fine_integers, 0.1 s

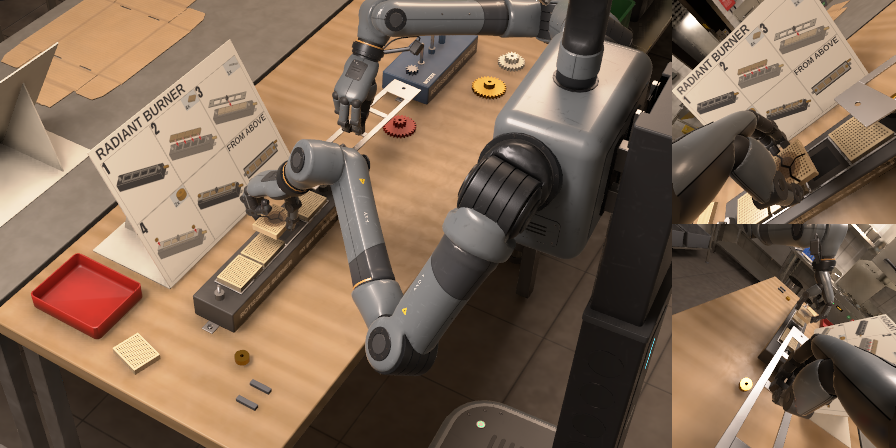R 510 -177 949, 0 0 -100, 5 100 0, 6, tips 17 35 123, 24 58 125, 6 57 124, -14 43 56. L 528 123 932, 1 -1 -100, -100 6 -1, 49, tips 17 -10 123, 26 -76 125, 6 -76 124, -14 -42 57. Camera -266 1338 2277, 35 -64 -69, -88 -48 0
51024,-17747,94853,808,31370,64,564,1698,3519,12302,2448,5796,12466,560,5670,12423,-1361,4335,5612,52840,12257,93207,-21464,22889,-194,4907,1652,-1043,12337,2619,-7601,12455,560,-7600,12436,-1351,-4243,5701

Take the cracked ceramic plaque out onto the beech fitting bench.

50980,-17666,95016,807,31360,44,0,1972,6418,11007,2345,4208,11751,560,4113,11544,-1351,4340,5604,52604,17315,93432,-21483,22893,-178,3441,1756,-2558,12225,2524,-6857,12354,560,-6868,12245,-1343,-4278,5613
